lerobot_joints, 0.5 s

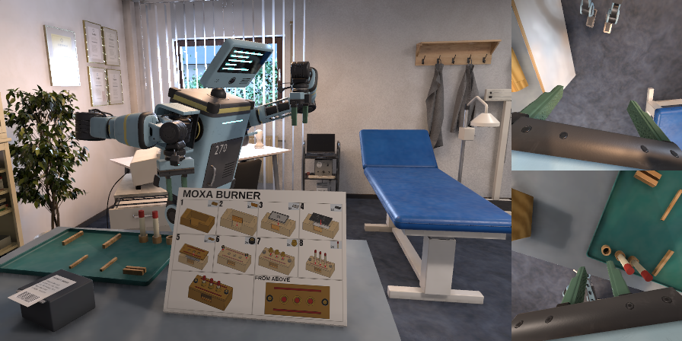R joints 92 116 -75 133 -84 87 55, 224 -501 173, 0 0 -100, -61 -79 0, 35. L joints 121 18 -69 91 105 -115 80, 428 60 374, 0 0 -100, 0 100 0, 110. Torso joints 476. Base. Camera 1009 -1420 512, -46 86 -21, 88 47 -1
{"right_j1.pos": 92.3, "right_j2.pos": 115.9, "right_j3.pos": -75.0, "right_j4.pos": 132.6, "right_j5.pos": -84.1, "right_j6.pos": 87.2, "right_j7.pos": 54.8, "right_grip.pos": 32, "left_j1.pos": 120.9, "left_j2.pos": 17.7, "left_j3.pos": -68.5, "left_j4.pos": 91.3, "left_j5.pos": 105.4, "left_j6.pos": -114.7, "left_j7.pos": 79.6, "left_grip.pos": 100, "t1.pos": 476.2, "forward.pos": 0.0, "left.pos": 0.0, "turn_left.pos": 0.0}

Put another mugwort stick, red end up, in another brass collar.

{"right_j1.pos": 93.7, "right_j2.pos": 131.2, "right_j3.pos": -86.0, "right_j4.pos": 135.9, "right_j5.pos": -88.3, "right_j6.pos": 79.7, "right_j7.pos": 37.0, "right_grip.pos": 32, "left_j1.pos": 120.9, "left_j2.pos": 17.6, "left_j3.pos": -68.5, "left_j4.pos": 91.2, "left_j5.pos": 105.3, "left_j6.pos": -114.7, "left_j7.pos": 79.5, "left_grip.pos": 100, "t1.pos": 476.1, "forward.pos": 0.1, "left.pos": 0.0, "turn_left.pos": 0.0}
